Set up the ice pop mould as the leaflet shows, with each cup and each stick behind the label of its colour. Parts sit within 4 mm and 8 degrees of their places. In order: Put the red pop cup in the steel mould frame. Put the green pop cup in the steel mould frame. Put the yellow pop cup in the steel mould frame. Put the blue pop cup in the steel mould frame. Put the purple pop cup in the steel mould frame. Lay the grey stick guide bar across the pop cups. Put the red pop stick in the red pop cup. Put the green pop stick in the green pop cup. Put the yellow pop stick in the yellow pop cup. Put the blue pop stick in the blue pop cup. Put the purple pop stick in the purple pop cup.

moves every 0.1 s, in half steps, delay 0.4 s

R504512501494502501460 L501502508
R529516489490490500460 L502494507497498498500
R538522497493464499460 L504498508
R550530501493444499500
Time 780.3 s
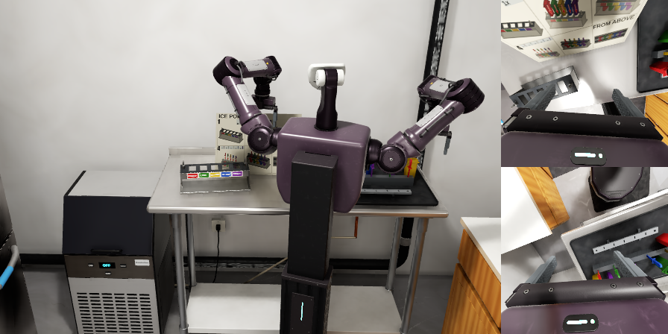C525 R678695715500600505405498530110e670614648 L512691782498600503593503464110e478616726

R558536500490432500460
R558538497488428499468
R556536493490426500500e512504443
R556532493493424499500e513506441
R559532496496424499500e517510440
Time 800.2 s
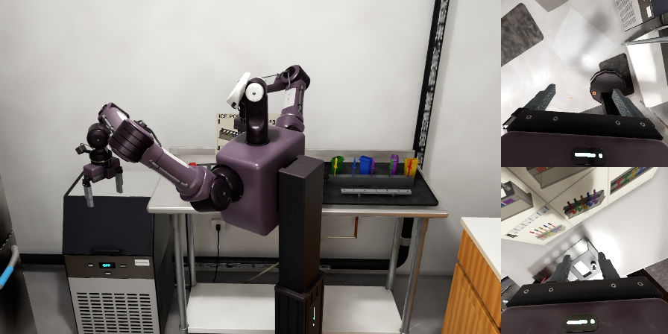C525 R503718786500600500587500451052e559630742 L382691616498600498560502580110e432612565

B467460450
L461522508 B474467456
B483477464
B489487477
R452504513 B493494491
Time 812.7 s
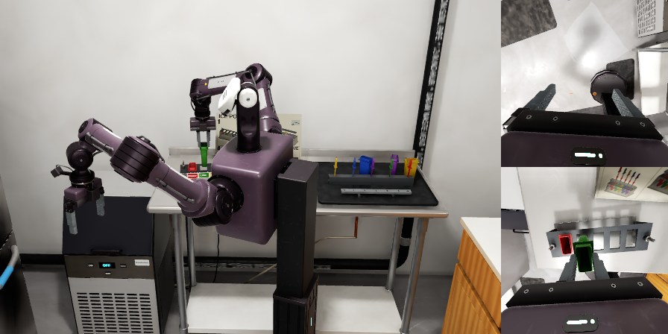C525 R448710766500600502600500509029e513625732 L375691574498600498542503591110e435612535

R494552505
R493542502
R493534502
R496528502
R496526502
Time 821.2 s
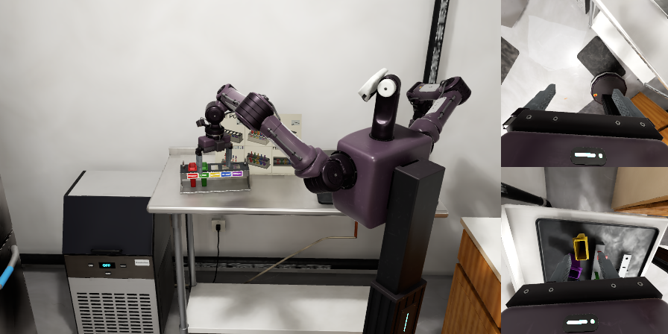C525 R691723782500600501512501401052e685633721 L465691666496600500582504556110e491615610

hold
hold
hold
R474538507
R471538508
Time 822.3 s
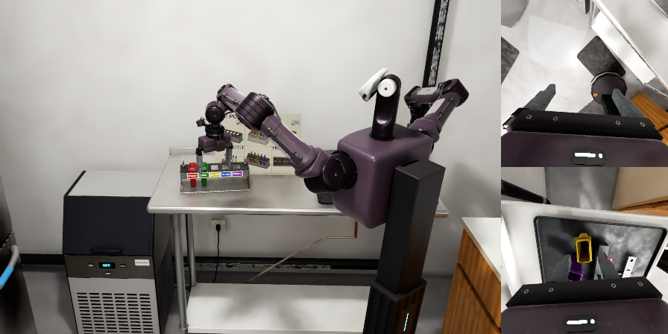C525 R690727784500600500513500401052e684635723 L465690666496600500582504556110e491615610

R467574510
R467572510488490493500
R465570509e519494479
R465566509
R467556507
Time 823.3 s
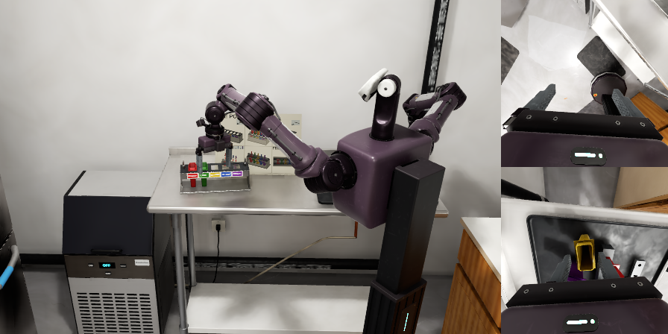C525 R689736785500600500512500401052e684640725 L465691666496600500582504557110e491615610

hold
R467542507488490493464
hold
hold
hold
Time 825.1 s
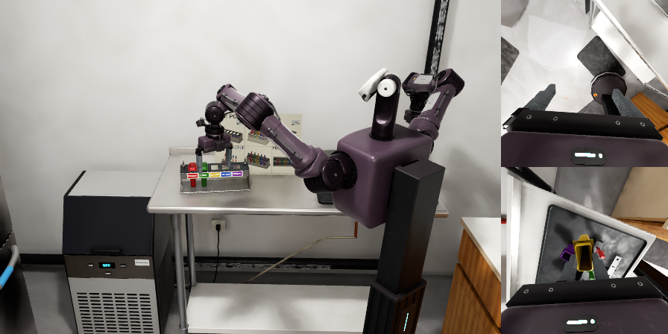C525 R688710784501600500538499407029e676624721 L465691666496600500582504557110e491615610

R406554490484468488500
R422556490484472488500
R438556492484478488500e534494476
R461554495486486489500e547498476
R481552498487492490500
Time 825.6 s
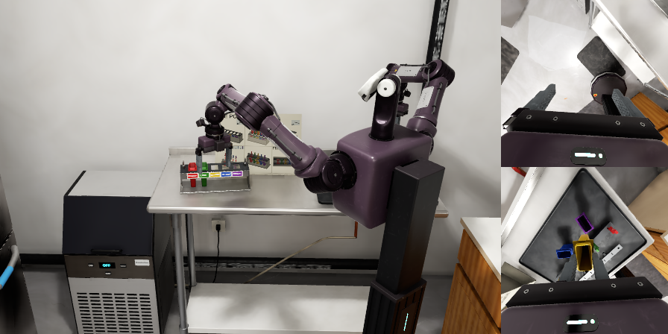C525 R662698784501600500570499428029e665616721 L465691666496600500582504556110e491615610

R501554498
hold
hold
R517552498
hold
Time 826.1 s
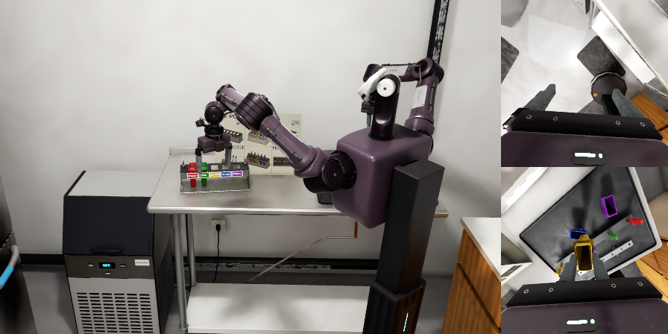C525 R639698784501600500585499447029e658616725 L465691666496600500582503557110e491615610

hold
R518550496
R519550495
hold
hold
hold
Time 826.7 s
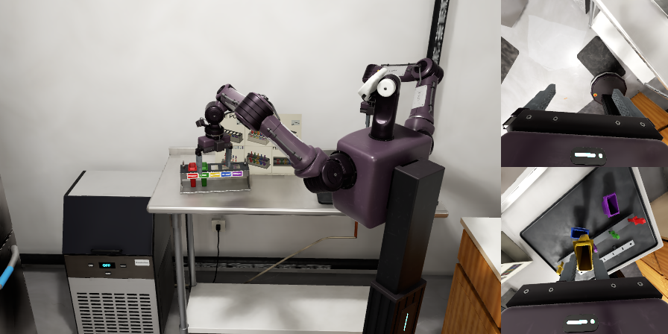C525 R638698784501600500585499447029e658616725 L465691666496600500582503557110e491615610

R515552497 B501501501
B504504507
B511510518
R511550499487502487500 B520518531
B527526542
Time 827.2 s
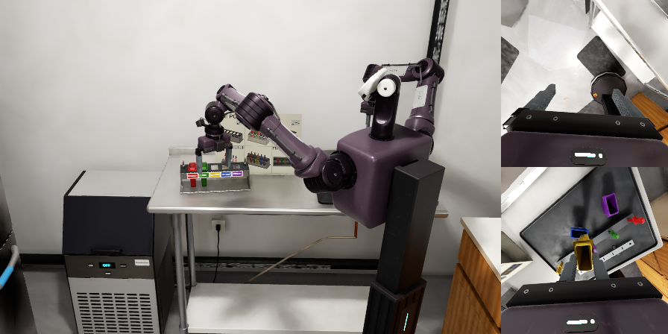C525 R639698783501600500585499447029e658616725 L465691666496600500582503557110e491615610

R506554502 L467528500 B533532553
R514558501 L468528495496492492500 B538538562
R523560500 B542542568
L482518494 B544545572
R532548497 L505512494 B548547574
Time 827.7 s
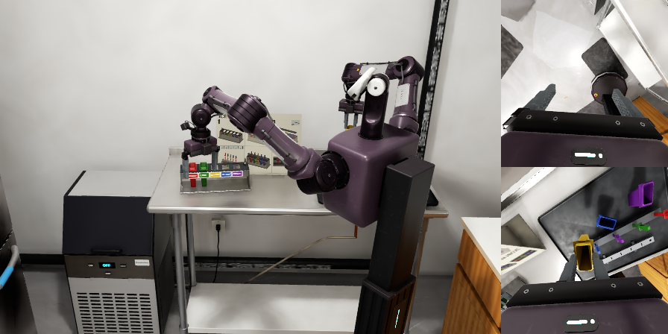C525 R608698789500600501590500457029e638616731 L450690653495600499576504564110e483615603

R552520502495500496500 L555478505498502503500 B549548573
R557464514502498517500 L586428516502504514500 B544544570
R558448520503500525500 L594434525500504516500 B537540565
R545470520501500518500 L572464531498504509500 B531536557
B525531548
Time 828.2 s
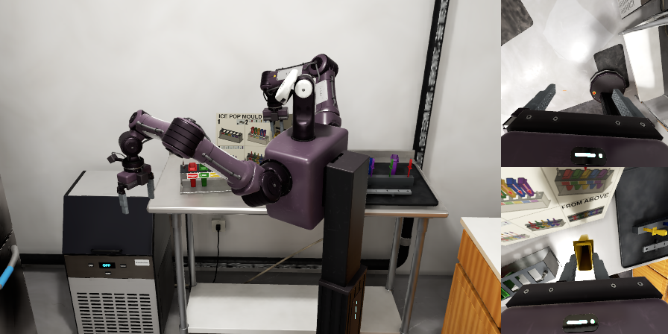C525 R522706786512599498598487482029e580618742 L400700611504600498553500585110e461615572

R476502512 B522525540
L462520506502496494500 B519517530
R473500499 B513509518
hold
L525482517
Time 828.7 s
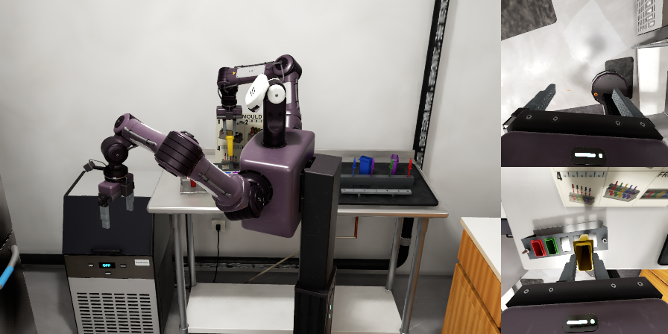C525 R473698770500600501600500505029e537618737 L396689574495600497536505593110e456611540

hold
R495500506 L502496514
hold
hold
hold
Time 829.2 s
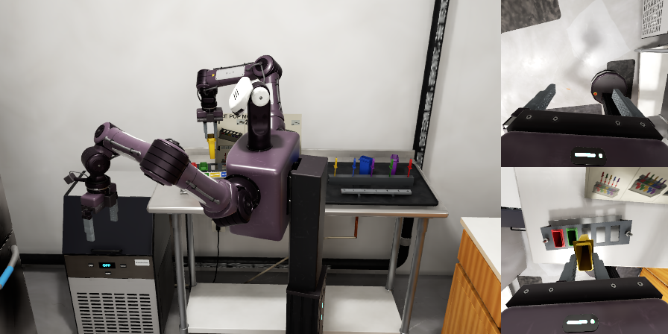C525 R458698765501600501600499510029e523617734 L390690566497600497532504595110e453612533

R498500503
hold
hold
R511520511500500500500 L505502506
R510536513500502500500
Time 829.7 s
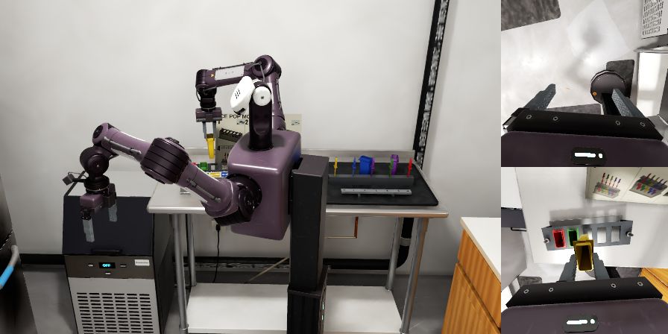C525 R456698765502600502599498510029e521617734 L388692566498600497531503595110e453612534

R503538510498502503500 L498504506
R499534507
R499530504
R498524503498500503500
L498496509500500500500
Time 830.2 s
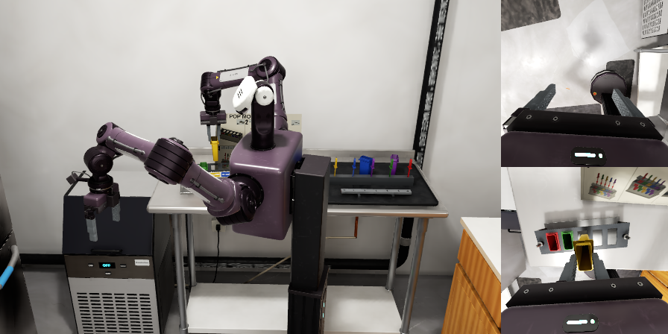C525 R460703766502600502600498509029e524619735 L390692566498600497531503595110e453612533

R493504502
hold
hold
hold
hold
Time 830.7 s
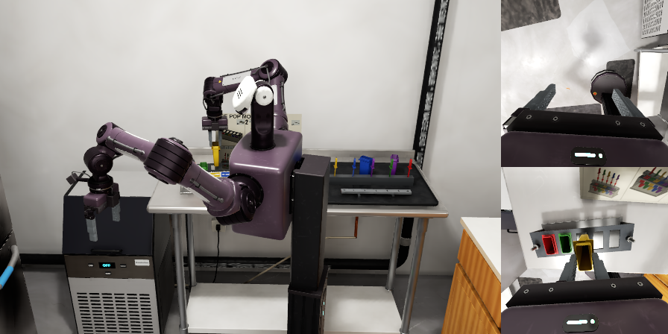C525 R461709767500600502600500509029e526622738 L390691566498600497531503595110e453612533

R494502505
R494502508
hold
hold
R484510500
R478522498
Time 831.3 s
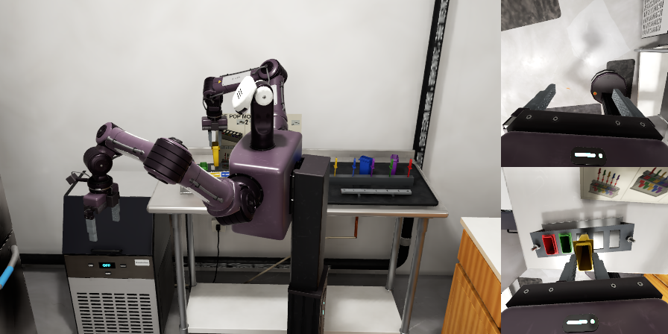C525 R461709767500600502600500509029e526622738 L390692566498600497531503595110e453612533

R482540501
R490554503
R495560503
R495560503
R495554503
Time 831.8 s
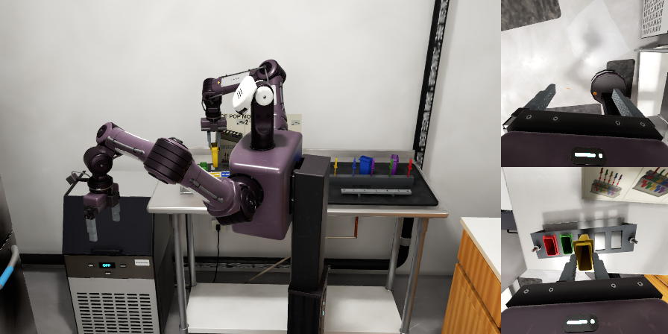C525 R459711767500600502600500509029e524623738 L390692566498600497531503595110e453612533

R494544505
R492534504
R494530505
R494528505
R492522507497500500510
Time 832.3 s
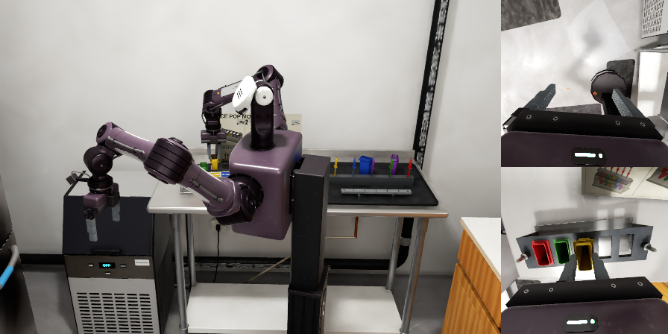C525 R459726767500600501600500509029e523630742 L390692566498600497531503595110e453612533

R492514507
hold
hold
R494504501
hold
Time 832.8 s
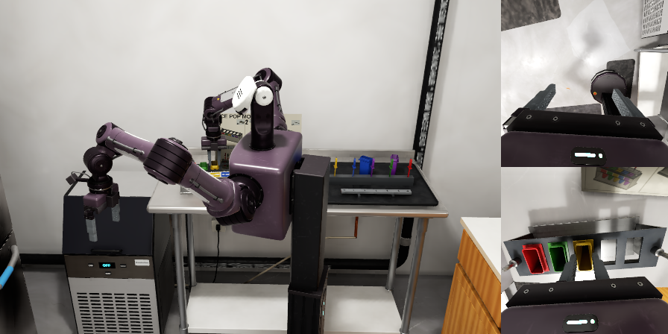C525 R459733767500600501600500509029e521633744 L390692566498600497531503595110e453612533

hold
hold
hold
hold
hold
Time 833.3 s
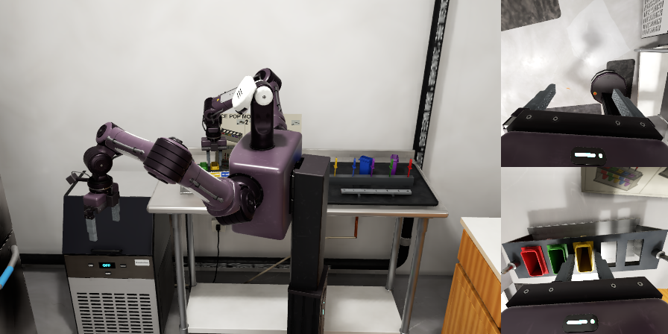C525 R459733768500600501600500509039e521633744 L390692566498600497531503595110e453612533

R492504501
R490506500
hold
hold
hold
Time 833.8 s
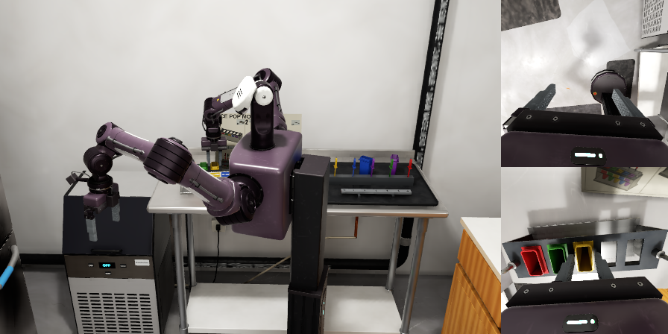C525 R459733768500600501600500509039e521633744 L390692566498600497531503595110e453612533

R494482501
R496460502497498500513
R496442502497480500500
R501436506497460500500
R520452513497444500500
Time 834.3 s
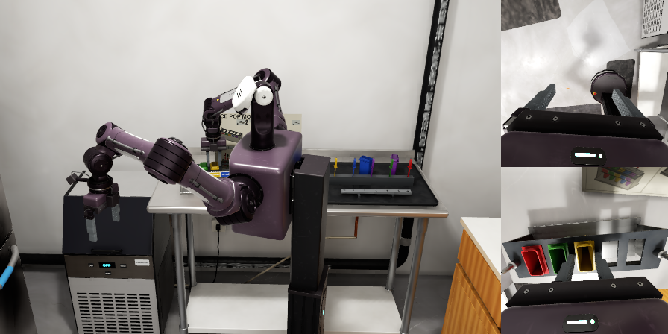C525 R459733767500600501600500509039e521633744 L390692566498600497531503595110e453612533

R540474524497436500500
R555490533497434500500
R563500536497432500500
R564504538497432500500
R561502535497434500500
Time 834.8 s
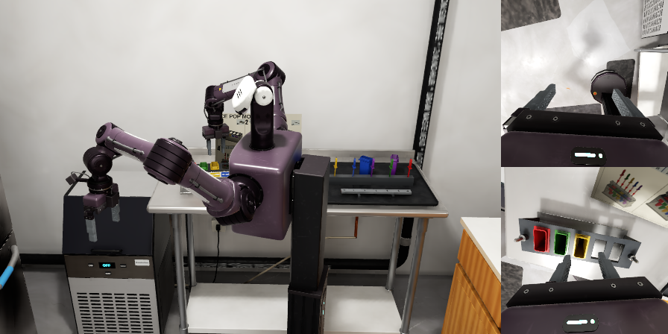C525 R462719768500600501593500536052e524625740 L390692565498600497531503595110e453612533

R552502531496442502500e544460460
R537502531498452503500
R525502530499464502500
R516502522499476502500e528460461
R500500516499488502500e531464463
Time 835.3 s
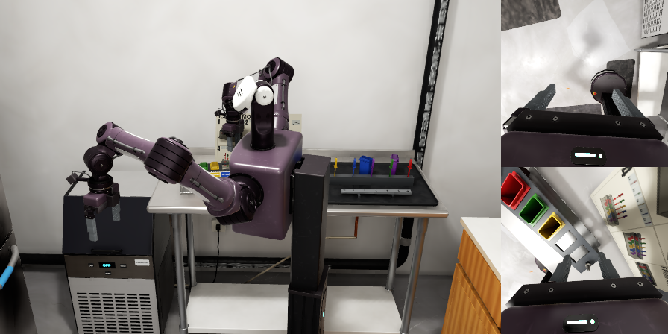C525 R483717777501600500548499588052e532620736 L390692566498600497531503595110e453612533

R493498512e524460463
R490498510
hold
hold
hold
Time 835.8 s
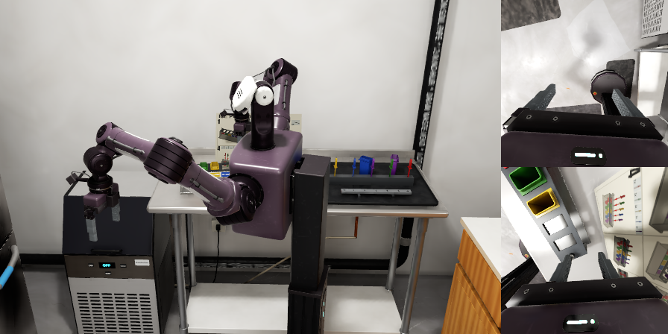C525 R490717781500600500524500597052e536621736 L390692566498600497531503595110e453612533

R491500511
R494498511
R493498509
hold
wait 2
B498498496
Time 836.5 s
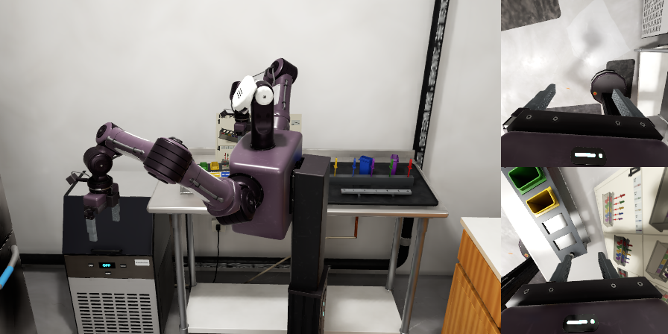C525 R491717781501600500524500597052e536621736 L390692566498600497531503595110e453612533

B492491485
B483482471
B474474458
R502502524 B466468446
R497498523501502506500 B460463437
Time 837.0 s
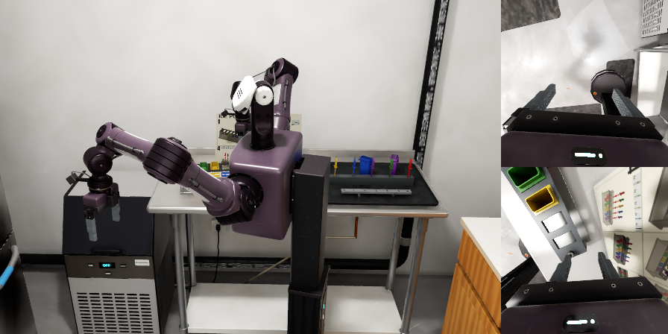C525 R493717781501600500525500597052e537621736 L390692567498600497532503595110e453612533

R492494519 L501496511 B457460431
L497500508 B456459429
R485496509 B456460429
R483500502499500502500 L493504499 B459460431
R474502497 B464463437
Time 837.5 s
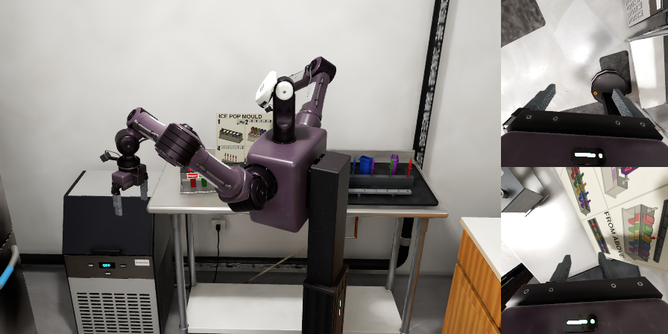C525 R548718794500600500543500590052e577621740 L406691604497600497551504586110e459612555

R461504498497498498500 B471468445
R447500499 L441526504 B479476458
R421486510 B487487475
R428488507500496487500 L412534495 B494497492
R460502502 L443538488
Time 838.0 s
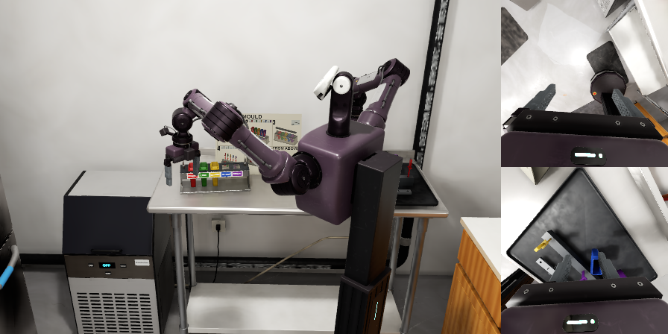C525 R627718793496600500565502576052e634620734 L444688645495600499570505571110e473613586

R487512500494492488500 L472522491498490493500
R516526502493492489500e515470451 L500512497497490495500
R527534508492496491500 L515514504492494494500
L508524506
R505526506492496491500 L492528504
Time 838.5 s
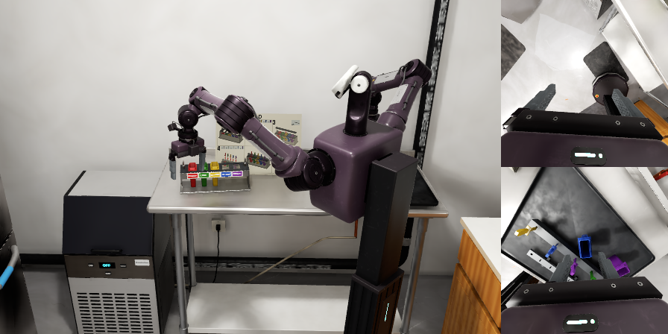C525 R635716791498600502571500570052e649619731 L442690655495600500576504564110e476615601

R493522499 L478530496495494491500
R487518497494494488500 L475528490
R490518500 L477526490
R502518501493498492500e524466443 L487520497497496495500
R503538500
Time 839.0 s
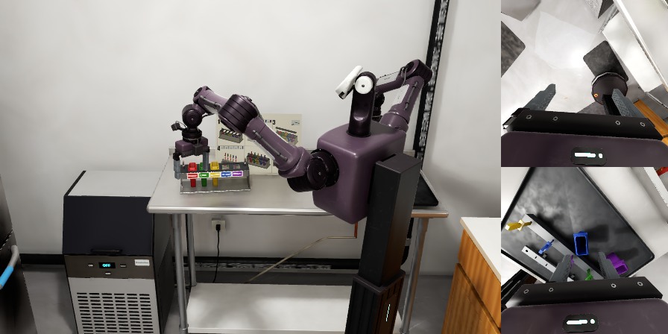C525 R639718791498600500570501571052e648619731 L445690655495600499575504566110e476615602

R498558499495496491500 L491518498
R493562499
R487552500496494492500
R486538499
hold
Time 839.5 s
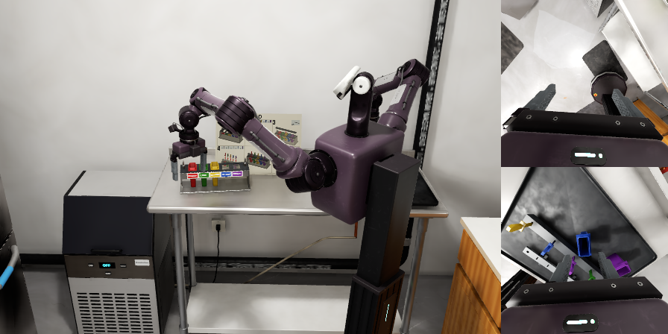C525 R638720790499600500570501571052e646619732 L443691655496600500575503566110e476615602

hold
hold
hold
hold
R485514506
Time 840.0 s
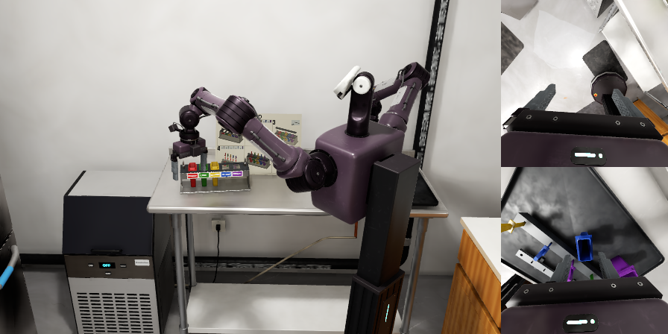C525 R638727789500600500570500571052e648622734 L444691655496600500575503566110e476615602

R484514508
hold
R486516505
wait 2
R486532505
R484546505495492494500
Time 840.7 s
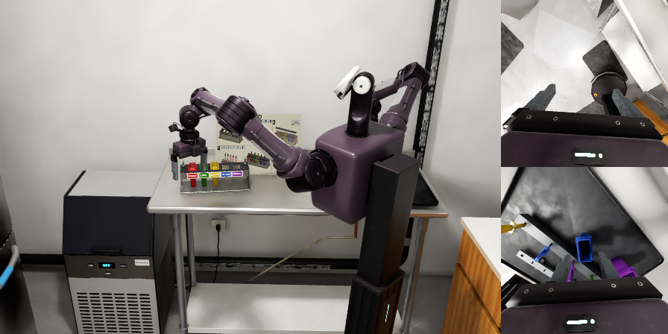C525 R637727789500600500570500571052e648622734 L444691655496600500575503566110e476615602

R481550505
R478546506
R475544506497490495500
R471540508
R471528508
R471518508
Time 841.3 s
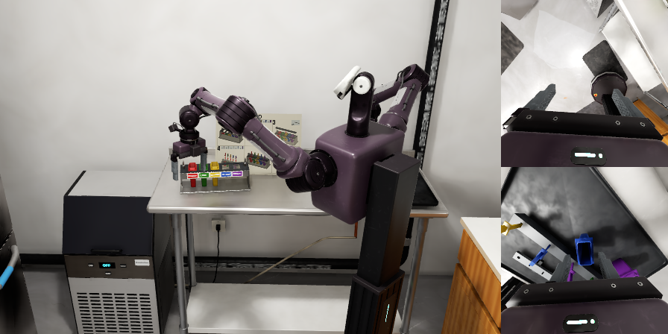C525 R637731789500600500570500571052e649625736 L444691655496600500575503566110e476615602

R469514507497490495460
R469514507497490495460
R471514508497490495460
R472516506495490496460
R472516506495492496467
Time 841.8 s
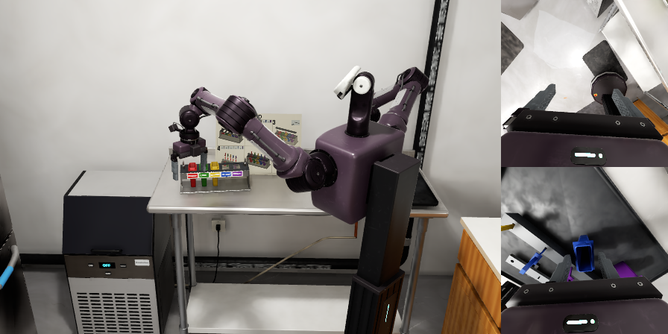C525 R638737789500600500570500571052e649628738 L444691655496600500575503566110e476615602

hold
R471516508497490495500
hold
hold
hold
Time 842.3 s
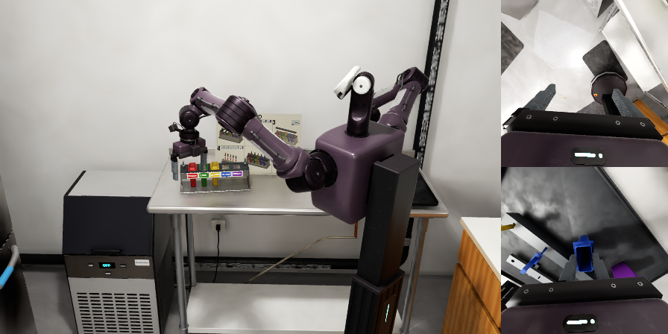C525 R638737789500600500571500571029e649628738 L444691655496600500575503566110e476615602

hold
R477496507497496495500
R479472507497506495500
R484444505496526492500
R492424501495544491500
R500414500495556491500
R502416501494562488500
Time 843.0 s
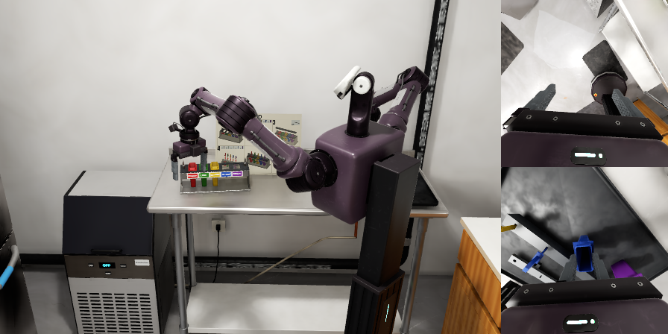C525 R638734789500600500572500569029e649627737 L444691655496600499575503566110e476615602

R491434511491564485500e522462439
R480458522490566484500
R462494536490564484500e495478481
R450526542489560481500e485486496
R453550537488550480500e493496499
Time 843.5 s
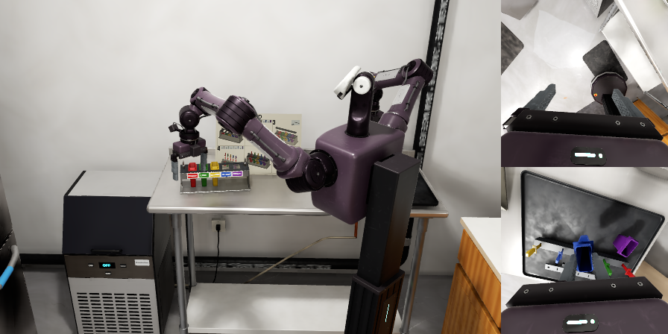C525 R637711789500600500595500530029e649618730 L444691655496600500575503566110e476615602

R467562530486540482500
R485564519486530482500 L487522495
R500564510486522482500
R512564501
R520560498487504485500
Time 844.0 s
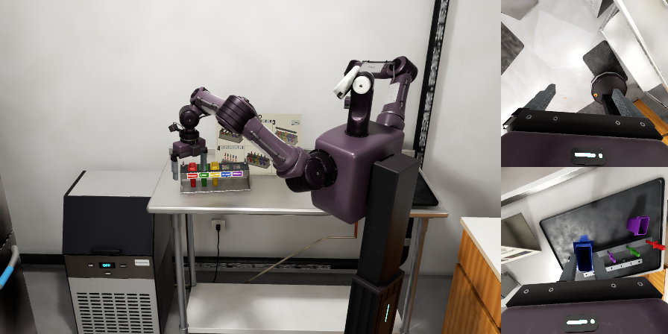C525 R621698800499600500596501470029e636618737 L443691655496600500575503566110e476615602

R521560496
hold
B500500501
B503505508
L488520496 B509516520
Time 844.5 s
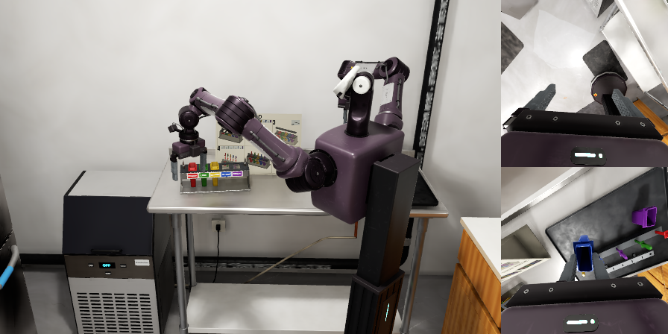C525 R617698803500600500591500459029e630619741 L443691655496600500575503566110e476615602

B515527534
B520537547
L476528489 B526547558
R528548494 L499516492 B531554565
R549522503495502496500 L546484500497500500500 B535558568
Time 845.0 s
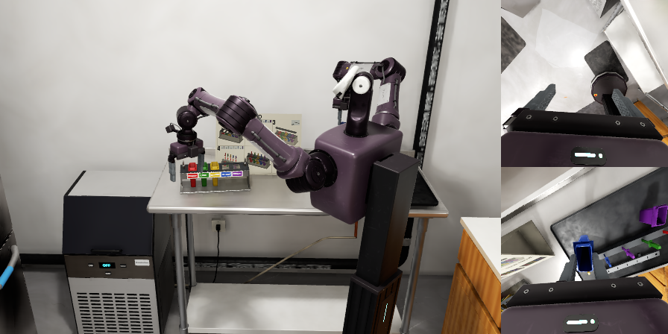C525 R606699804499600500593501462029e624620741 L440690649495600499573504569110e474615598

R562482518502502514500 L578430518502504514500 B532557569
R560462527504500524500 L593432527 B525553568
R546472526501500521500 B520549562
R512490520497500510500 B516543552
L487508520 B515535544
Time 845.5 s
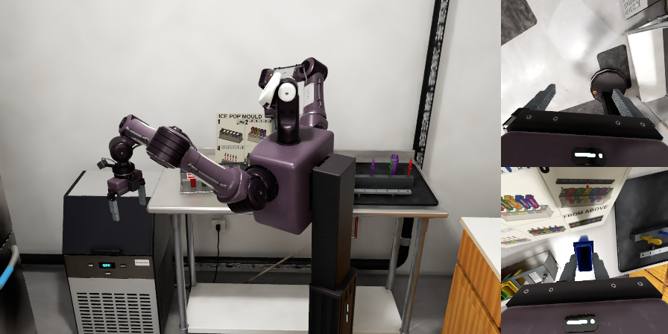C525 R526703791510599498598490485029e576622740 L397698600502600498552501585110e460614561

R452506500 L463520509 B514524534
R463506502 L473510509 B510513520
R490506510
hold
hold
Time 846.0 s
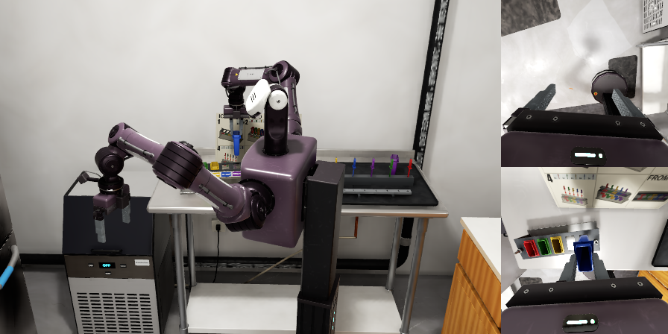C525 R479698771500600500600500507029e534621726 L396691558497600497535504594110e457612525

L503496512
R474500495497500500500 L482508504
hold
L490504503501500498500
L504496508
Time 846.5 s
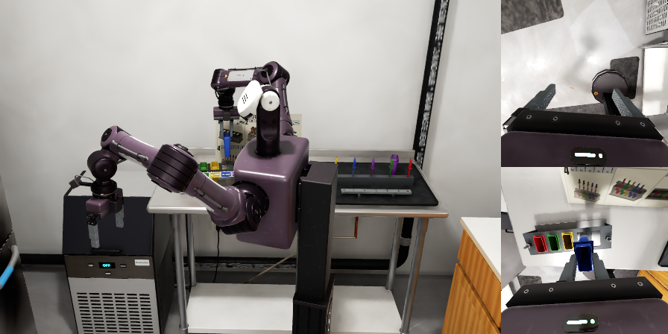C525 R474699770500600500600500508029e526621724 L396690555496600496534505594110e457611520

hold
hold
R495520506499500502500 L505502506
R489536504
R485542503
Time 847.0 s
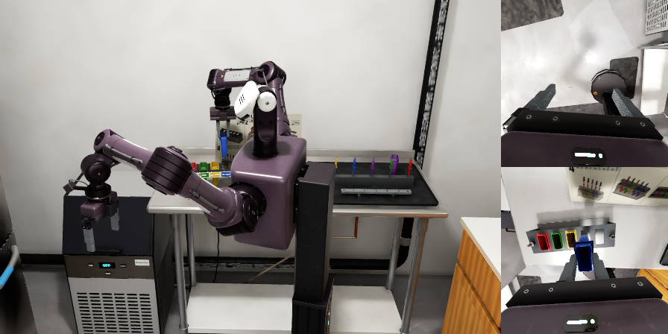C525 R471698768501600500600499509029e525621724 L392692554498600497533503594110e456612521

R485538503 L497498508
R490532503
R492526504498500503500
R492516504
hold
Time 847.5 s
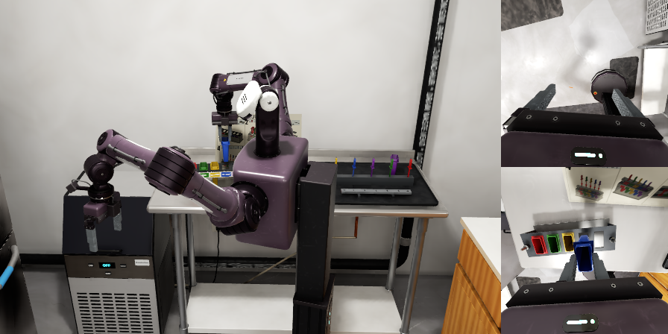C525 R472705769501600501600499509029e527623725 L394692554498600497533503594110e456612520

hold
hold
hold
hold
R494504505
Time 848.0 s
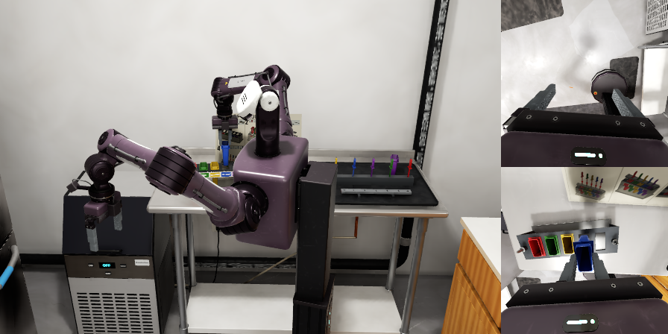C525 R472709769500600501600500509029e528625727 L394692554498600497533504594110e456612520

R494504505
hold
hold
R492522501
R491542498
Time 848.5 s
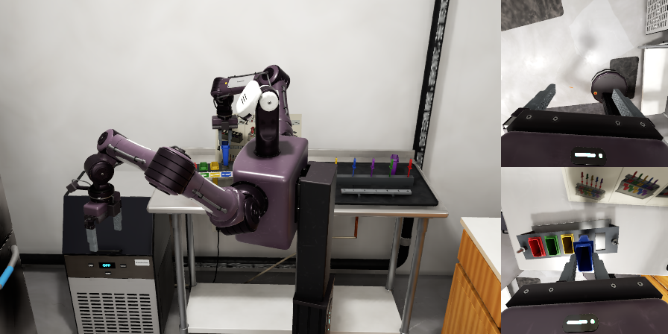C525 R472709769500600501600500509029e528625727 L394692554498600497533504594110e456612520

R492560501
R489568504
R489570504
R489564504
R489550501
